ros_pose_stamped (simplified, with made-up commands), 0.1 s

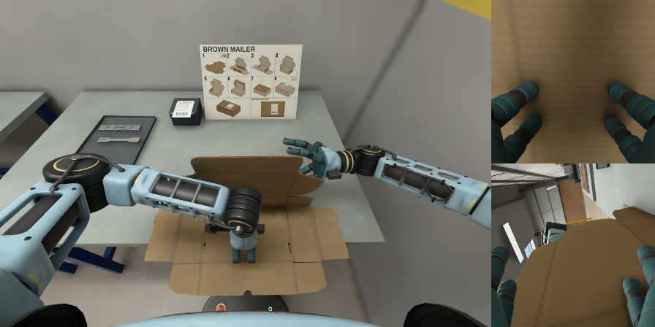R 426 -108 1034, -9 100 1, -18 -1 -98, 112, tips 19 -66 131, 19 66 131, -19 59 134, -19 -66 132. L 282 4 867, 0 0 -100, 100 0 0, 62, tips 19 39 131, 19 -39 131, -19 -39 131, -19 39 131. Base. Head 0 52. Camera 125 -1 1431, 61 0 -79, 0 -100 0
right_pose: {position: {x: 0.4255, y: -0.1082, z: 1.0338}, orientation: {x: -0.705, y: 0.033, z: 0.098, w: 0.702}}
right_gripper: {position: 0.1117}
right_thumb: {thumb_x: 0.0186, thumb_y: -0.0657, thumb_z: 0.1313}
right_index: {index_x: 0.0186, index_y: 0.0662, index_z: 0.1310}
right_middle: {middle_x: -0.0186, middle_y: 0.0590, middle_z: 0.1337}
right_ring: {ring_x: -0.0186, ring_y: -0.0655, ring_z: 0.1315}
left_pose: {position: {x: 0.2818, y: 0.0038, z: 0.8672}, orientation: {x: 0.706, y: 0.708, z: 0.001, w: 0.000}}
left_gripper: {position: 0.0618}
left_thumb: {thumb_x: 0.0186, thumb_y: 0.0391, thumb_z: 0.1314}
left_index: {index_x: 0.0186, index_y: -0.0389, index_z: 0.1311}
left_middle: {middle_x: -0.0186, middle_y: -0.0391, middle_z: 0.1312}
left_ring: {ring_x: -0.0186, ring_y: 0.0388, ring_z: 0.1313}
base: {forward: 0.0000, left: 0.0000, turn_left: 0.000}
head: {pan: -0.001, tilt: 0.909}

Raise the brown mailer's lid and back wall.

right_pose: {position: {x: 0.4116, y: -0.1089, z: 1.0082}, orientation: {x: -0.705, y: 0.032, z: 0.101, w: 0.701}}
right_thumb: {thumb_x: 0.0186, thumb_y: -0.0658, thumb_z: 0.1312}
right_index: {index_x: 0.0186, index_y: 0.0657, index_z: 0.1312}
right_middle: {middle_x: -0.0186, middle_y: 0.0670, middle_z: 0.1307}
right_ring: {ring_x: -0.0186, ring_y: -0.0657, ring_z: 0.1312}
left_pose: {position: {x: 0.2820, y: 0.0051, z: 0.8554}, orientation: {x: 0.706, y: 0.708, z: -0.010, w: -0.012}}
left_gripper: {position: 0.0605}
left_thumb: {thumb_x: 0.0186, thumb_y: 0.0387, thumb_z: 0.1315}
left_index: {index_x: 0.0186, index_y: -0.0385, index_z: 0.1316}
left_middle: {middle_x: -0.0186, middle_y: -0.0385, middle_z: 0.1314}
left_ring: {ring_x: -0.0186, ring_y: 0.0395, ring_z: 0.1322}
base: {forward: 0.0002, left: -0.0001, turn_left: 0.000}
